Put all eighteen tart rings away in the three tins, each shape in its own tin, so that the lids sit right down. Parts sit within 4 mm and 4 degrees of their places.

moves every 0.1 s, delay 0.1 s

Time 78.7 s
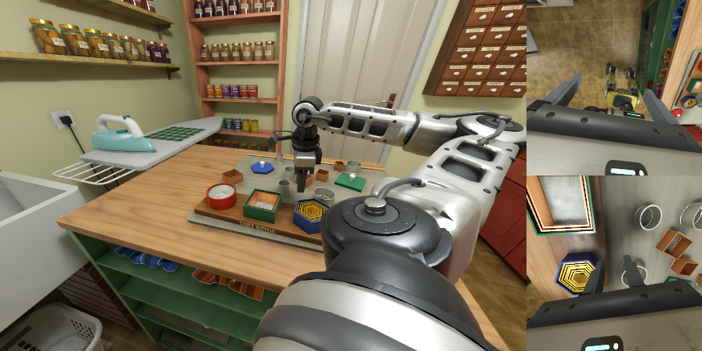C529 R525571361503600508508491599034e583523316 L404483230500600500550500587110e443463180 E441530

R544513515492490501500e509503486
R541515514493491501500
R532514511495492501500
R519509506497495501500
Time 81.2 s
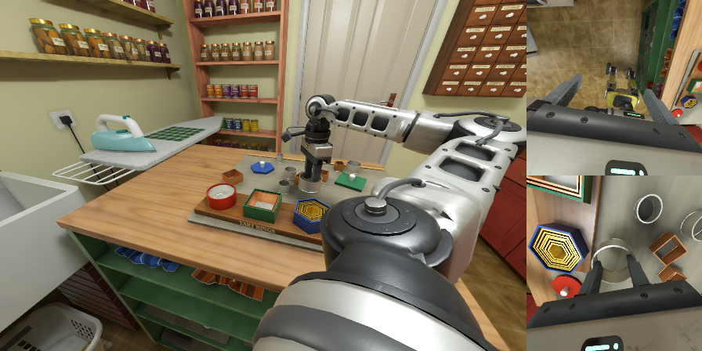C529 R525569366501600497481503598044e577524324 L404483230500600500550500587110e443463180 E441530

R445493496499490500500
R445496496500490500500
R445497496500490501500
R445497496500491501500
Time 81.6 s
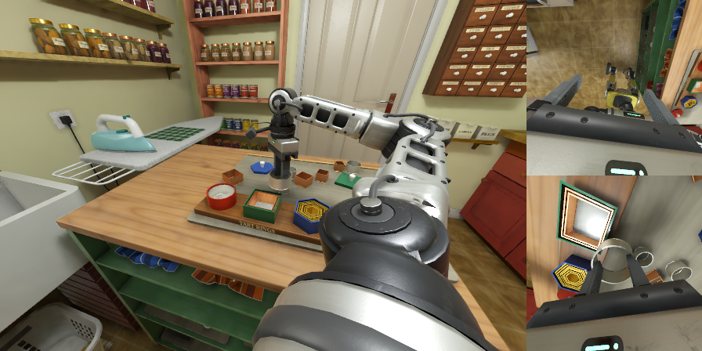C529 R501566364502600497466504594044e561530338 L404483230500600500550501587110e443463180 E441530

R445498496500491500500
R445498496500490500500
R444498495500490500500e447512518
R446499495501490501500e451505512
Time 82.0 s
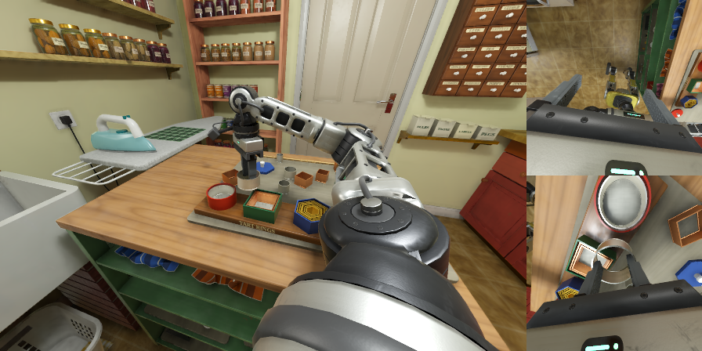C529 R477565362502600496453504588044e538537348 L404483230500600500550501587110e443463180 E441530

R459500497501492500500e464498507
R473502498500495500500e478496503
R487507499e493497501
R496512500e502499500
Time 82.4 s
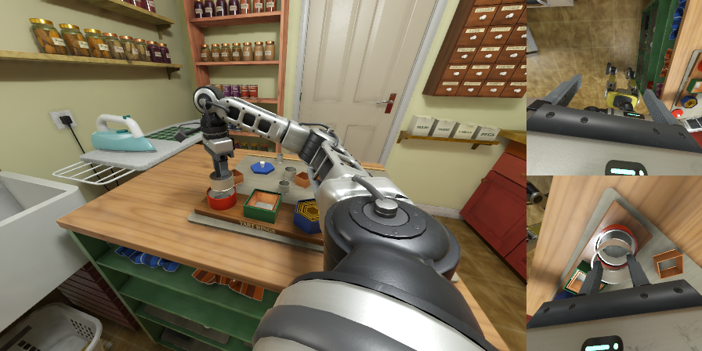C529 R461566360503600497444504583044e527536350 L404484230500600500550500587110e443463180 E441530

R501509501
R501503500
hold
hold
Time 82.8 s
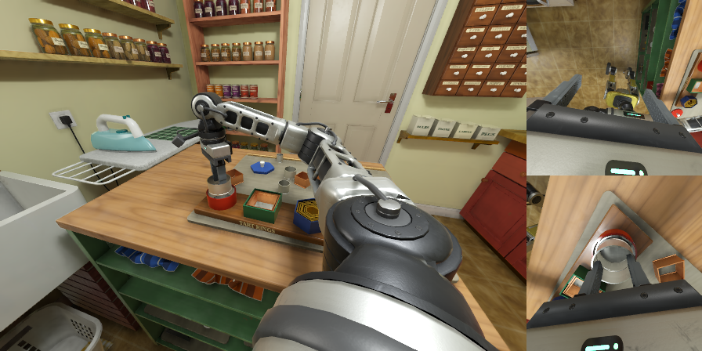C529 R461569360502600497444504583044e527536350 L404483230500600500550500587110e443463180 E441530

R501504500501500501500
R502510501
R502521501501500500500
R501529500
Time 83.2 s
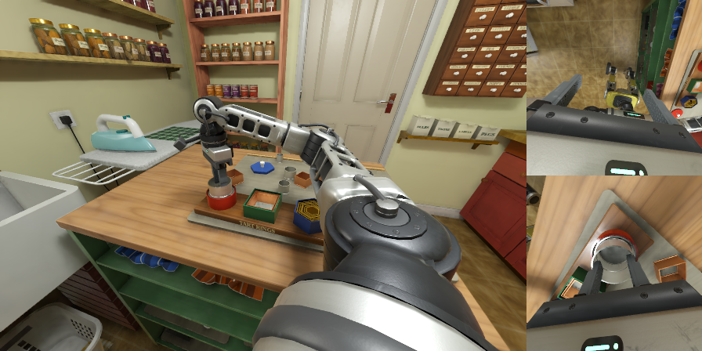C529 R462574361502600498444502583044e529537350 L404483230500600500550500587110e443463180 E441530

R500524500
R500513500
R500505500
hold
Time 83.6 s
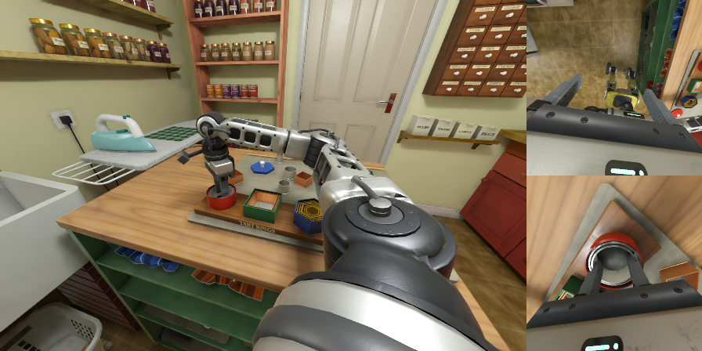C529 R462581361502600499444502583044e531539349 L404483230500600500550500587110e443463180 E441530

hold
R500501500500500500490
hold
hold
hold
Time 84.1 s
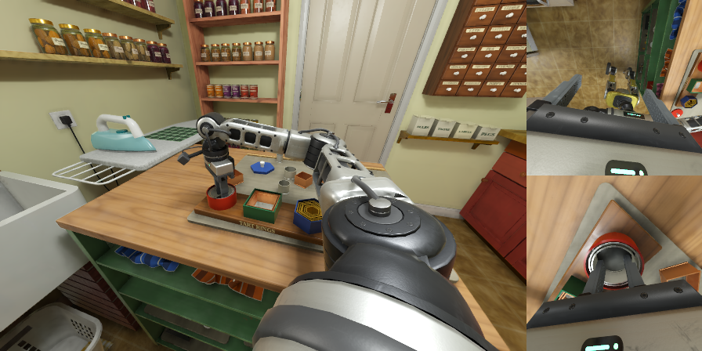C529 R462581361502600499444502583034e531539349 L404483230500600500550500587110e443463180 E441530

R500496500
R500481500
R500467503
R500474517500498500500
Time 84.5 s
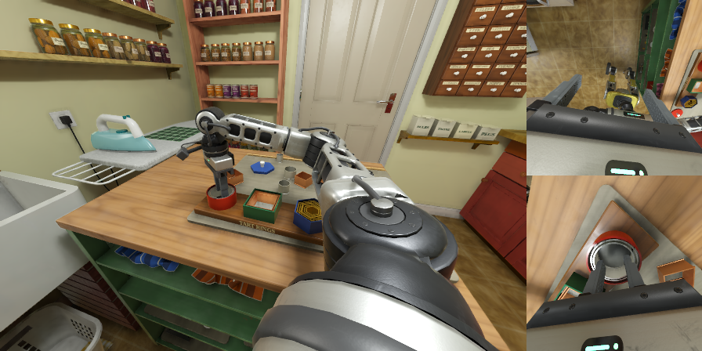C529 R462575361502600499444502583034e530538349 L404483230500600500550500587110e443463180 E441530

R501491534501496500492
R502503548501495500500
R502506554501494500500
R502510555501494500500
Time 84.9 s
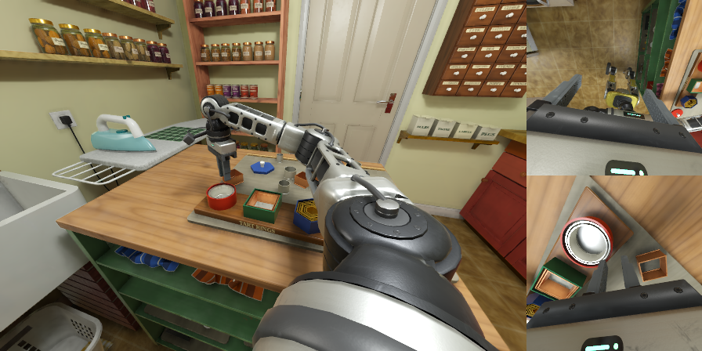C529 R462572377502600499439502579026e526536350 L404483230500600500550500587110e443463180 E441530

R501513553502494500500
R501513544502495500500
R501510532502496500500
R501506517
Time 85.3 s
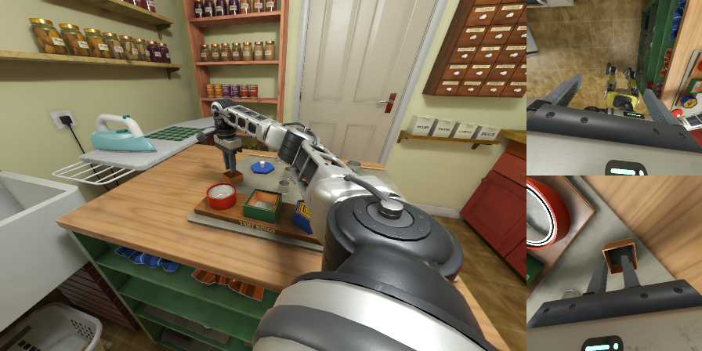C529 R462577397502600500433501574026e515536350 L404483230500600500550500587110e443463180 E441530

R500502506501499500500
hold
hold
R500514501
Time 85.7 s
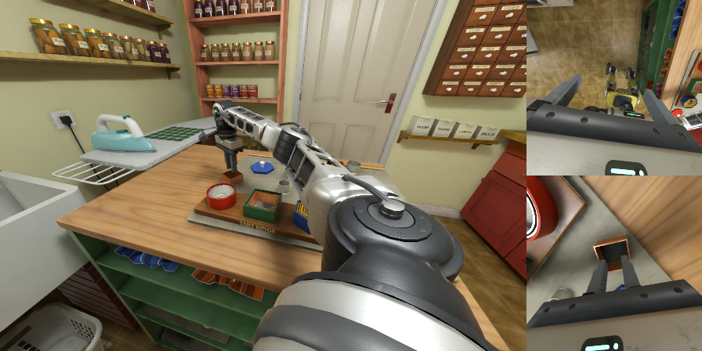C529 R462578400502600501432500573026e512536349 L404483230500600500550500587110e443463180 E441530

R500526501
R500523500
R500512500500500500513
R500504500
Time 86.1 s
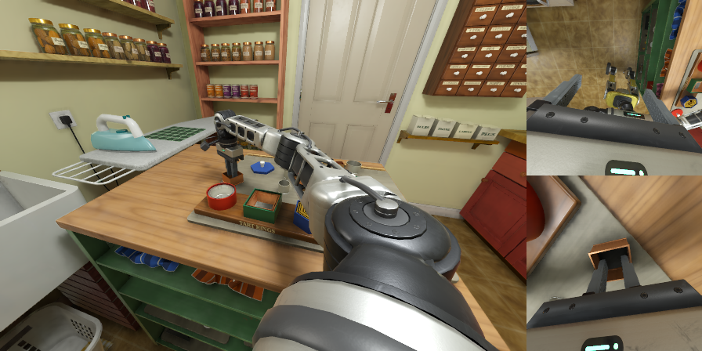C529 R462586400502600501432500573038e513539349 L404483230500600500550500587110e443463180 E441530

R500502500
hold
hold
R500479500
R501458498500499500500
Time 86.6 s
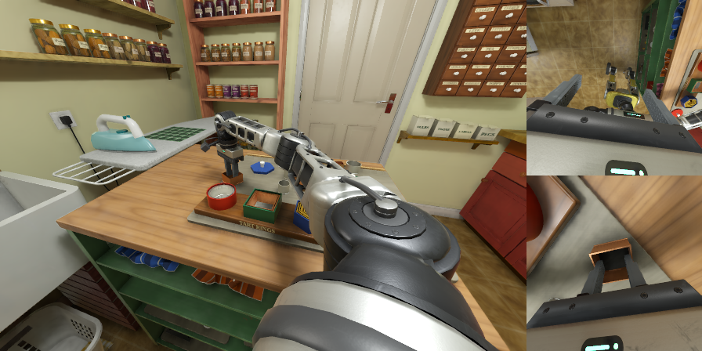C529 R463585400502600501432500573037e513539349 L404483230500600500550500587110e443463180 E441530

R507461488500496501500
R515479476500493500500
R522486466500490500500
R526485459500488500500
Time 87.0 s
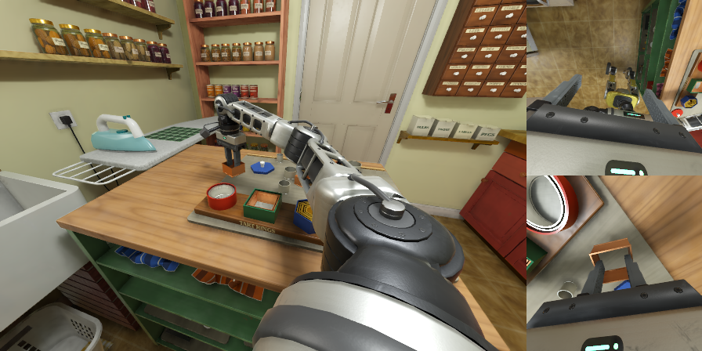C529 R467571393501600502427500568037e519535350 L404483230500600500550500587110e443463180 E441530

R528487454499486500500
R529491452499486499500
R530494452499486499500
R529495452499486500500
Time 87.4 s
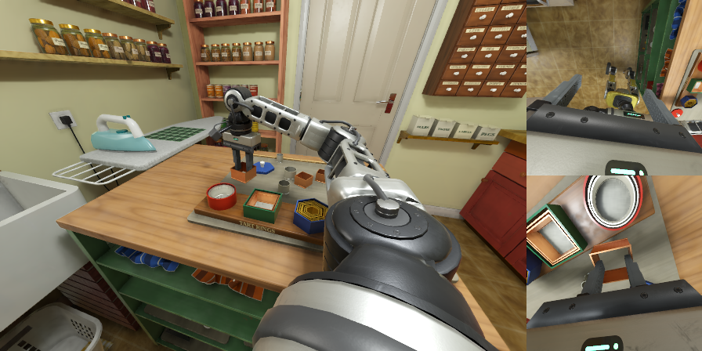C529 R479566374501600503415500552037e540535348 L404483230500600500550500587110e443463180 E441530

R529497452499486500500
R528499453499487500500
R522500463499490500500
R515502476499493500500
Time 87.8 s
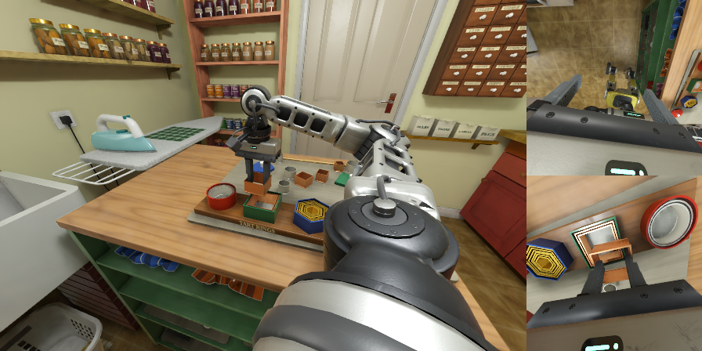C529 R491565355500600503406499535037e557532341 L404483230500600500550500587110e443463180 E441530

R507507488
R502512496499499499500
R500509500
R500504500
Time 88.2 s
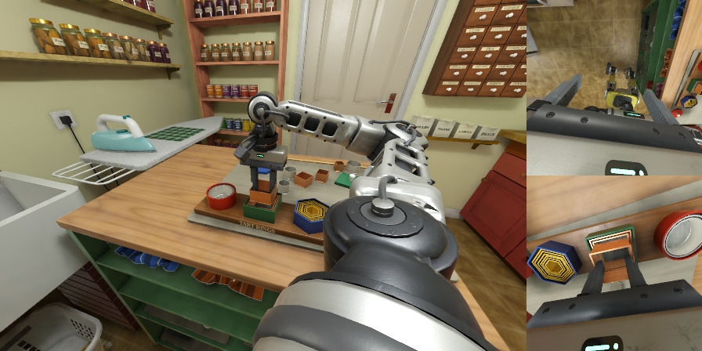C529 R494569350501600502405500530037e563531337 L404483230500600500550500587110e443463180 E441530

hold
hold
R500503501
R500508501
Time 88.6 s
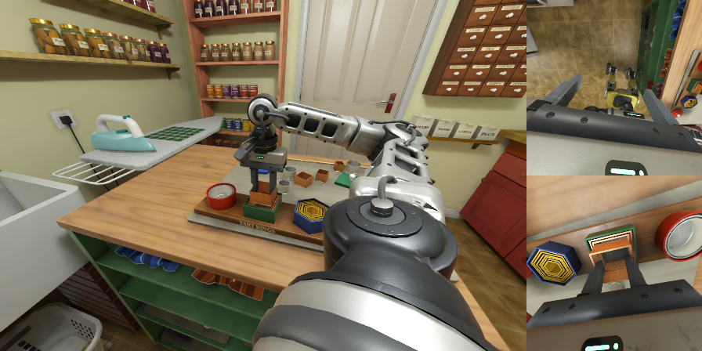C529 R494569350501600502405500530037e563531337 L404483230500600500550500587110e443463180 E441530

R500520500e504503499
R500530500
R500524500
R500513500
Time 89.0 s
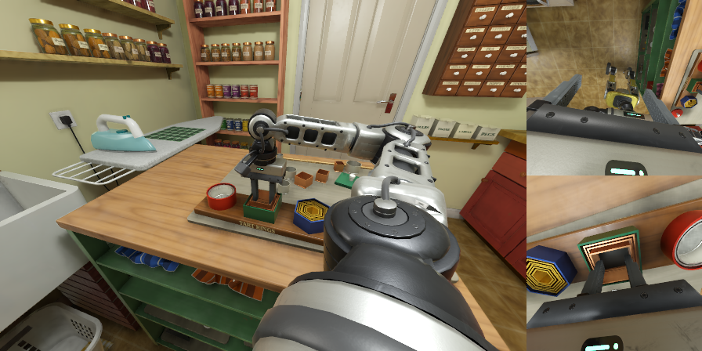C529 R494578350501600502405500530037e564531337 L404483230500600500550500587110e443463180 E441530

R500505500
hold
hold
R500501500499500500490
hold
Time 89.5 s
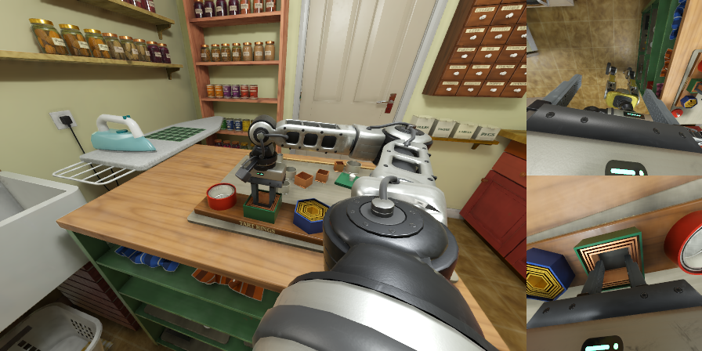C529 R494580350501600502405500530037e565531336 L404483230500600500550500587110e443463180 E441530

hold
hold
R500496499
R500481500
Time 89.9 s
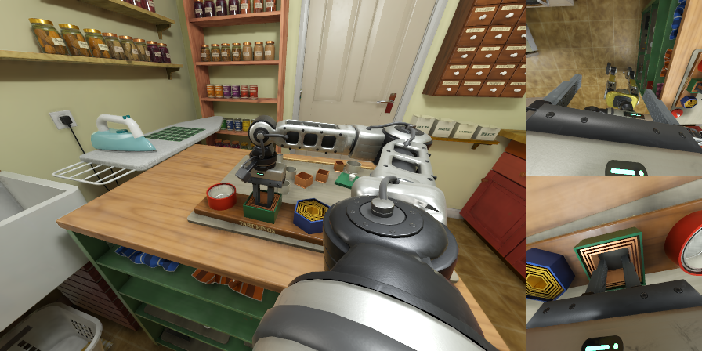C529 R494580350501600501405500530027e564531336 L404483230500600500550500587110e443463180 E441530

R502468502
R510475512500503500500
R519490523500507500489
R529499534500510500500
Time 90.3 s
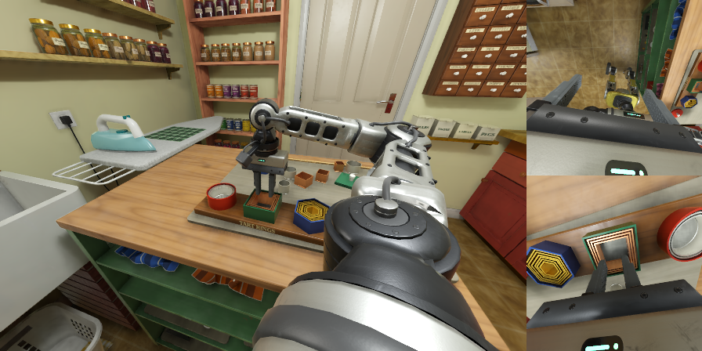C529 R497571354501600501406500533024e566531335 L404483230500600500550500587110e443463180 E441530

R534501540500512500500
R536502542499513499500
R537504542500513499500e505501496
R537507542500513500500
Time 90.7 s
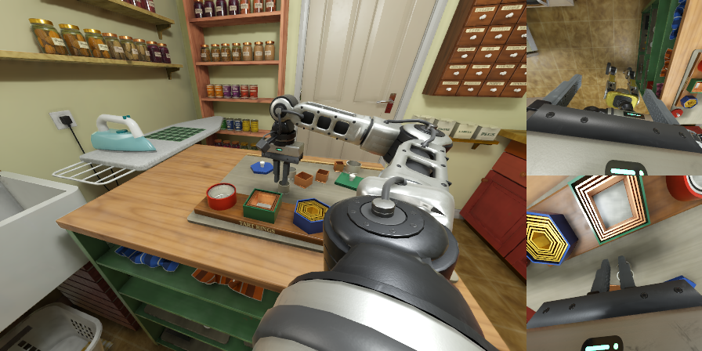C529 R511571371501600500413501550016e570530332 L404483230500600500550500587110e443463180 E441530

R537508543500513500500
R536511542500513499500
R533512540500512499500
R526511531500509500500
